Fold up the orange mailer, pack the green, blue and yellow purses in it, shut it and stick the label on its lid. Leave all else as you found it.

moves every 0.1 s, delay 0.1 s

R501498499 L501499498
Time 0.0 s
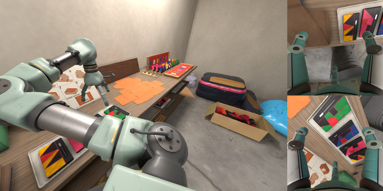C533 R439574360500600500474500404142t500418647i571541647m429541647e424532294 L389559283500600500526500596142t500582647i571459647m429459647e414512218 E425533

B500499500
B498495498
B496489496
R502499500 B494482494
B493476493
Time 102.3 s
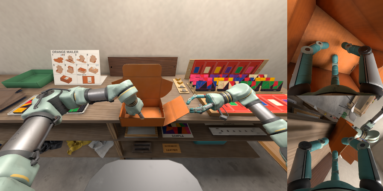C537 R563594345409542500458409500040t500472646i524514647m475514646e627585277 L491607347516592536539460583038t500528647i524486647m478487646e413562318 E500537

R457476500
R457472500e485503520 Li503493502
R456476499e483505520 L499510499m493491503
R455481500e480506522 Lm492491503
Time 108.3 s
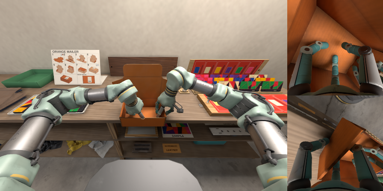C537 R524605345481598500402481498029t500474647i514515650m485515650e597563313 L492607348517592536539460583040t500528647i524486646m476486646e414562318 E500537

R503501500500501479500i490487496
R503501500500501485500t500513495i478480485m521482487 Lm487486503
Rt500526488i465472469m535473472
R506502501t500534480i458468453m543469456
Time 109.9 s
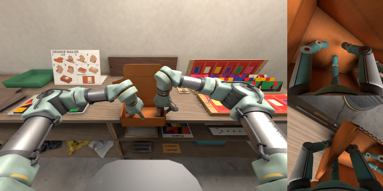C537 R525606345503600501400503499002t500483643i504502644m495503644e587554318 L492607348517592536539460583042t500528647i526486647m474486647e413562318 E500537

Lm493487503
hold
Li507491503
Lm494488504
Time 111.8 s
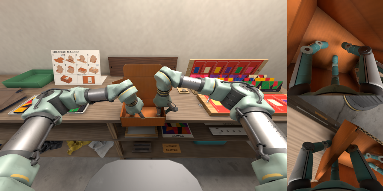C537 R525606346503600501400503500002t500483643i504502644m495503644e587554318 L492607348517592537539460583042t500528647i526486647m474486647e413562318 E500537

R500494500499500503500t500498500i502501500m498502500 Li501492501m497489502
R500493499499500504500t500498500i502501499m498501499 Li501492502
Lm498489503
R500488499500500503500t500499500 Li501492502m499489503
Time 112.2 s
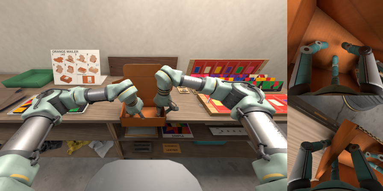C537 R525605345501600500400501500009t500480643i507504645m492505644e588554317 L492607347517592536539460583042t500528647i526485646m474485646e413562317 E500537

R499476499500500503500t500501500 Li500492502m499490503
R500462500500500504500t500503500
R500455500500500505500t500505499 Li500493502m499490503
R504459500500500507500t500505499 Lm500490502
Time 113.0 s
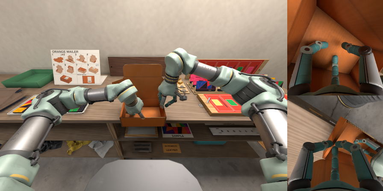C537 R527588345488599500401488500007t500485643i508505645m491505644e594547314 L492607347517592536539460583042t500528647i526486647m474485647e413562317 E500537

R500518499t500494504i510506502m491505503
R499516500 Li497493501m501491502
Rt500497501i508504503m494503503
R500515500i508505504m493504504 Li497493501
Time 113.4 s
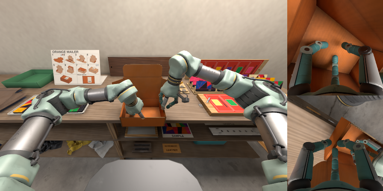C537 R528590345485599501401485499018t500480646i513508643m486508644e596550313 L492607348517592536539460583041t500528647i526486647m475486647e413562318 E500537

Ri509505504m492505504
Ri510506505m491505505
Ri511506506m490505506 Li499494501m501490501
R499514499i512506506m488506506
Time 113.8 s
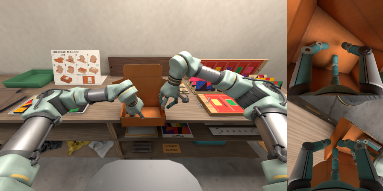C537 R528591346485599501401485499020t500479646i514509643m487509643e596551314 L492607348517592536539460583039t500528647i522485646m475486647e413562318 E500537

Ri513507507m487506507 Li502495501
R499511498t500495500i519510507m481509507 L498507500t500504500i506493501m498487501
R497498495501497497500t500494500i523512507m478511507 L499488500499500501500t500512500i515488501m489482501
R494485488504494496500t500494500i525512507m475512507 L499466499t500520500i526483501m479477500
R484483473512486492500i525512506m475512506 L497446495498503501500t500525500i536479498m468473497
R476487457519479489500i510505501m490505501 L494434489498508502500t500527500i528488498m470485497
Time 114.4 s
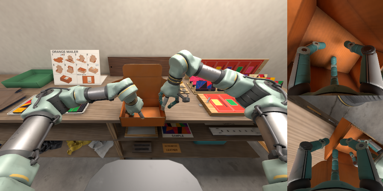C538 R528589344486599501401486497042t500473646i526515648m474515648e596548312 L492605347516592535539462584065t500539647i533476647m468473648e413559317 E500537

R471492445525474487500i493496498m507497498 L488434479496516503500t500523500i518494499m480497499
R469498442526472486500i487494497m512494497 L481439472494520504500i508499501m491504501
R468504446525474487500i489495498m511495498 L471455467490509504500i502501501m498505501
R465511453521477488500m506497498 L460471463487492504500m501503501e477480486
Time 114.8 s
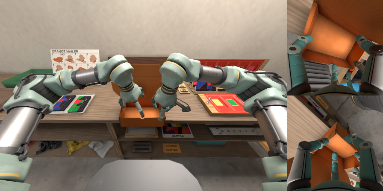C538 R520586329496597523404503471049t500472646i531517648m470517648e591541314 L489584342518594529551466579125t500568647i561464646m439462646e411544315 E500537

R461522465514485492500i497498499 L452485460485476505500i499501500
R458534478507492496500 L449491459484467505500
R459545492 L447493459484464505500
R465549502 L448494459484463505500
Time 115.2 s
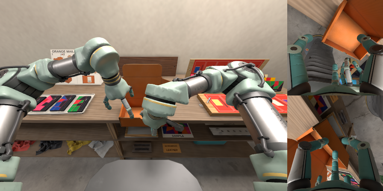C538 R508592317500591542414521454040t500472646i524514647m476514646e572537319 L475577329510598517539481590124t500570647i561465647m440465647e403538310 E500537

R478537515 L452495463486462505500
R489521525 L459496469489461504500
R498507533 L468498478493459502500
R501501536 L476499485496458501500
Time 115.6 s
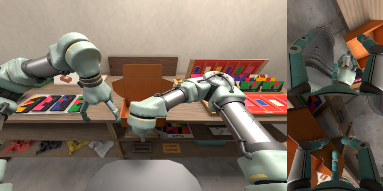C538 R499605321500591541414521454040t500472646i524514646m476514646e563546322 L458575317501600503498497600124t500570647i560465647m440465647e393538304 E500537

R501500536 L481501490498457500500
R501500536 L482501492499457501500
R501500536 L483502492500457500500
R502498532500499500500 L482501492500457501500
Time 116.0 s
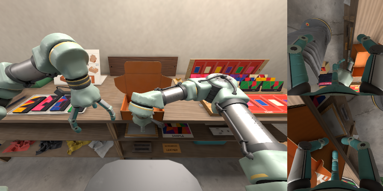C538 R498606333500591541414521454040t500472646i524514646m476514646e567548322 L450576313500600500452500588124t500570647i560465647m440465647e386541300 E500537

R509489510499494499500 L483501492500457500500
R519479486498487498500 L482501492500457500500
R535472470495476495500 L483501491500457500500
R548472467493467493500 L483501491500457500500e486504485
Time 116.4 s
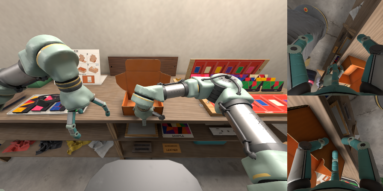C538 R500604338499592540417521449040t500472646i524514646m476514646e571546321 L444576310500600500416500555124t500570647i560465647m440465647e382544296 E500537

R557473470491462492500 L483501492500457500500e484500482
R561475472491459491500 L484501493499460500500e485501483
R561475473490458491500 L488500495500471500500
R560475472490458491500
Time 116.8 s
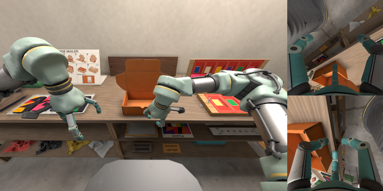C538 R517595328492595531445522420040t500472646i524514646m476514646e591540314 L438577308501600500400501509124t500570647i560465647m440465647e376545290 E500537

R560475472490458491500 L498499498500494501500
R560475472491458491500
R560475473491458491500
R559475473490457491500 L501499499
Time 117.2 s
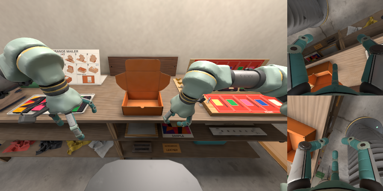C538 R536587319491598517490516402040t500472646i524514646m476514646e611534300 L436577308500600500400500495124t500570647i560465647m440465647e375546289 E500537

R559475473490457490500
R555476474491459491500
R540482480493471493500
R521490488496484496500
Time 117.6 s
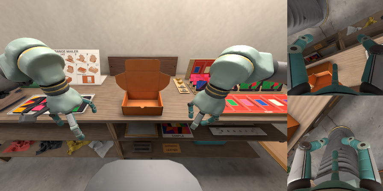C538 R556580311497600504537504407040t500472646i524514646m476514646e623529285 L436577308500600500400500495124t500570647i560465647m440465647e375546289 E500537

hold
hold
hold
hold
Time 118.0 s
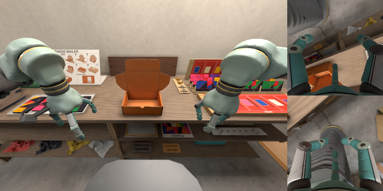C538 R561577308500600500550500413040t500472646i524514646m476514646e625527281 L436577308500600500400500495124t500570647i560465647m440465647e375546289 E500537

hold
hold
R501499499
hold
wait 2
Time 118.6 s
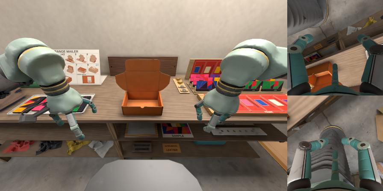C538 R561577308501600500550500413040t500472646i524514646m476514646e625527281 L436577308500600500400500495124t500570647i560465647m440465647e375546289 E500537

hold
B502507500
B506519500
R498498499 B511533500
B515544501
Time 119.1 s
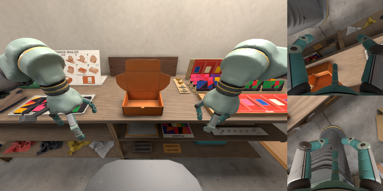C537 R561578308500600500550500413040t500472646i524514646m476514646e623527282 L436577308499600500400499495124t500570647i560465647m440465647e373546290 E500537

B518554501
L497500499500500499500 B520560501
B521563500
B520562500
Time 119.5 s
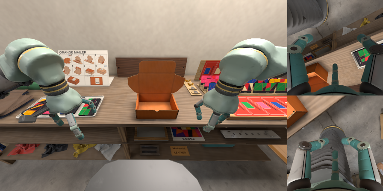C538 R561577308501600500550499413040t500472646i524514646m476514646e625527282 L436577308500600499400500495124t500570647i560465647m440465647e374546289 E500537

B519557500
B516549501
B513539501
B509527500
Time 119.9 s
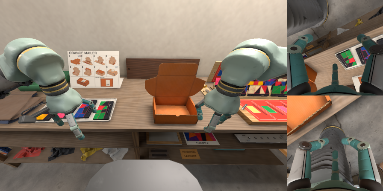C538 R562577308501600500550499413040t500472646i524514646m476514646e627527281 L437577308501600500400501495124t500570647i560465647m440465647e376546289 E500537

B505513500
hold
hold
L502498499
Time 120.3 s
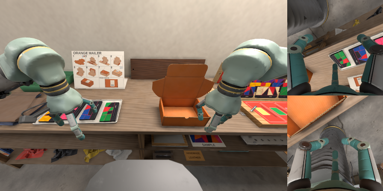C538 R563577307501600500550499413040t500472646i524514646m476514646e627528280 L437577307501600499400501495124t500570647i560465647m440465647e377546289 E500537

hold
hold
hold
hold
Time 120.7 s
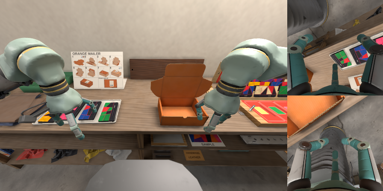C538 R561577308501600500550500413040t500472646i524514646m476514646e625527281 L436577308500600500400500495124t500570647i560465647m440465647e375546289 E500537

hold
hold
E514500
E542500
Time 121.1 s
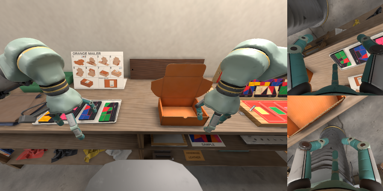C538 R562577308501600500550500413040t500472646i524514646m476514646e625527281 L436577308500600500400500495124t500570647i560465647m440465647e375546289 E500537

E577500
E604500
E613500
E601500
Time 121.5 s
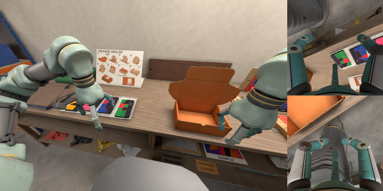C538 R579577291501600500528500404040t500472646i524514646m476514646e634527250 L457577320500600499402500519124t500570647i560465647m440465647e393546317 E514537

E570500
hold
hold
hold
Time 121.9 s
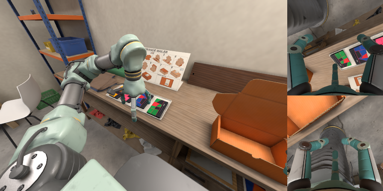C537 R596577260500600500493500400040t500472646i524514646m476514646e634527202 L491577329500600499414500551124t500570647i560465647m440465647e430546348 E534537

hold
hold
hold
L491501520
L482504540
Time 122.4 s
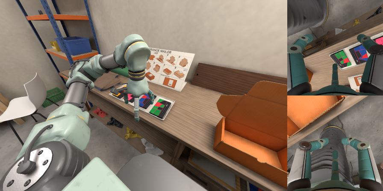C537 R596577258500600500491500400040t500472646i524514646m476514646e633527200 L493577330500600499415500553124t500570647i560465647m440465647e432546349 E535537

L474506558
L471507563
L470507564
L471507564
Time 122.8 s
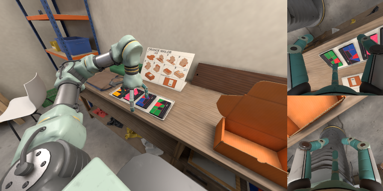C537 R596577258500600500491500400040t500472646i524514646m476514646e634527200 L486579347500600499415501553124t500570647i560465647m440465647e422546345 E535537

L472507564
L472507563
L472507563
L471507564
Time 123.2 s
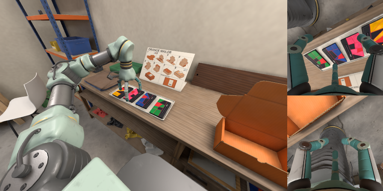C537 R596577258500600500491500400040t500472646i524514646m476514646e634527200 L477582369500600499415501553124t500570647i560465647m440465647e416545343 E535537

L472506564
L472506564
L473506563
L474509560
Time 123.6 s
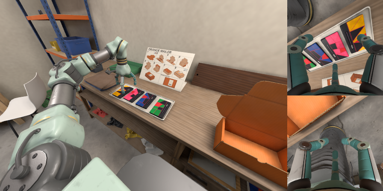C537 R596577258500600500491500400040t500472646i524514646m476514646e634527200 L467585390501600498415501553124t500570647i560465647m440465647e417545343 E535537

L480522547
L487535530502500501500
L494532514
L498519505
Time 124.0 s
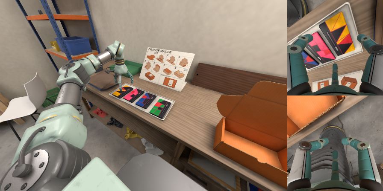C538 R596577258500600499491500400040t500472646i524514646m476514646e633527200 L461593405500600499415500553124t500570647i560465647m440465647e424546346 E535537

hold
hold
hold
hold
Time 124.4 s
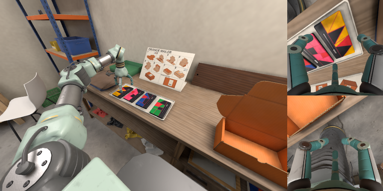C537 R596577258500600500491500400040t500472646i524514646m476514646e634527200 L460596406500600500415500553124t500570647i560465647m440465647e424548346 E535537

hold
L502506496500502500500
L503513493500503500500
L503519492500504500500
L502519493
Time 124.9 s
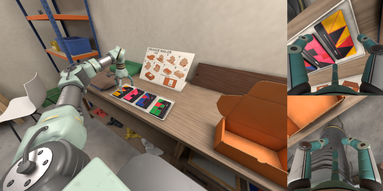C538 R596577258500600499491500400040t500472646i524514646m476514646e634527200 L461599405500600500416500555124t500570647i560465647m440465647e423549346 E535537

L501518495500502499500
L501515497
L499510498
L499506499
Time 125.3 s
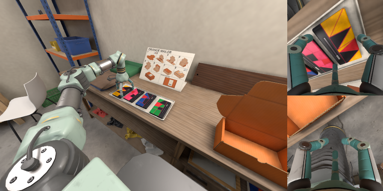C538 R596577258500600499491500400040t500472646i524514646m476514646e634527200 L462605404500600500417500557124t500570647i560465647m440465647e421553346 E535537

L498506499
L499509499500500501500
L499509499m502502501
hold
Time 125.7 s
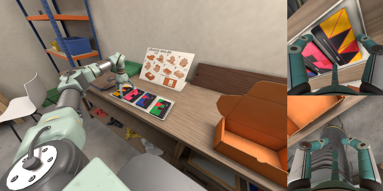C537 R596577258500600500491500400040t500472646i524514646m476514646e634527200 L461606404502600501418501557125t500570647i560465647m438463646e421554346 E535537

Lm503503501
Lm503504501
Lm504504502
Lm504505502
L499503499i499500500
L499496499
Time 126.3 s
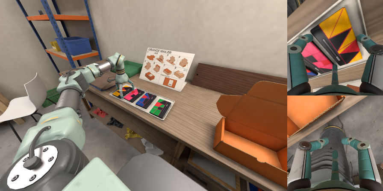C537 R596577259500600500491500400040t500472646i524514646m476514646e634527200 L462606404504600502418502557125t500570647i561465647m438464645e420555346 E535537

L497490501499499506500m505505503
L493485504502498508500m505506503
L493486504503498508500m501501501
L494495502503498506500m499498499
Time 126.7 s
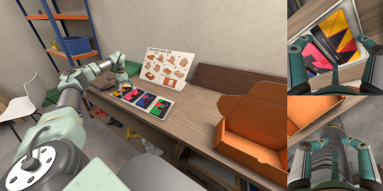C538 R596577258500600499491499400040t500472646i524514646m476514646e633527199 L460604405498600502417497556121t500570647i560465647m442468648e421553345 E535537

L496503500m498497499
L496505501m498498499
L497501501500500500500
L499496500500500499500
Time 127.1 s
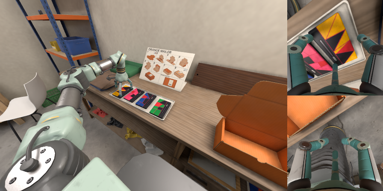C537 R596577258500600500491500400040t500472646i524514646m476514646e634527200 L459604406494600504417493555123t500570647i560465647m440465647e421552346 E535537

L504494497499500498500
L509495493497500495500
L510500492496500495500
L507506493497500496500
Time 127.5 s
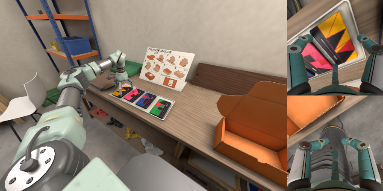C538 R596577258500600499491500400040t500472646i524514646m476514646e634527200 L460603405497600502416497555123t500570647i560465647m440466647e422552346 E535537

L503510496
L501512498
L500511499
hold
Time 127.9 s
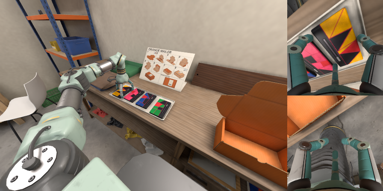C538 R596577258500600499491500400040t500472646i524514646m476514646e634527200 L461607404500600500416500555123t500570647i560465647m440466647e421554346 E535537

hold
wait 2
Lt500491500i493504500m507504500
Lt500487500i490506500m510505500
Lt500493500i490506500m510506500
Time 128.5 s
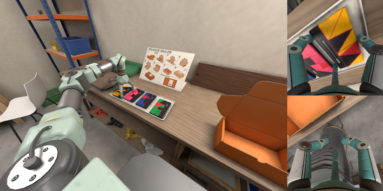C538 R596577258500600499491500400040t500472646i524514646m476514646e634527200 L461608404500600500416500555118t500567647i557466646m442466647e421555346 E535537

Lt500500501i498503501m501502501
Lt500496501i495506501m504505501
Lt500490501i492508501m508508501
Lt500488501i490508501m510509501
Lt500485500i488509500m512510500
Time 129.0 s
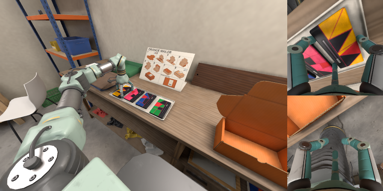C537 R596577258500600500491500400040t500472646i524514646m476514646e634527200 L461608404500600500416500555111t500566647i553469647m446468647e421555346 E535537

Li489510500
Lm508508500
Lt500488500i492511500m507508500
hold
L500495499i493511500m506509500
L500488499
